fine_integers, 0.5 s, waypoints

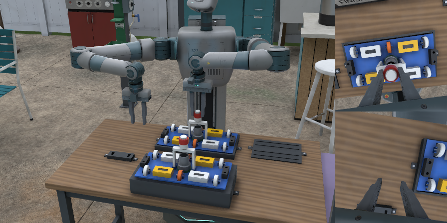R 440 -319 117, 0 0 -100, 20 98 0, 48. L 446 -35 167, 1 0 -100, -18 -98 0, 36. Base. Camera 2129 25 994, -89 -11 -44, -10 99 -4
43983,-31914,11671,-3085,-31248,-60,4754,44603,-3496,16678,31269,-2769,119,3594,0,0,0

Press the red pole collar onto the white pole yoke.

43956,-31906,11679,-3086,-31251,-34,4754,44474,-3456,16793,31246,-2768,-25,6994,2,-9,-1
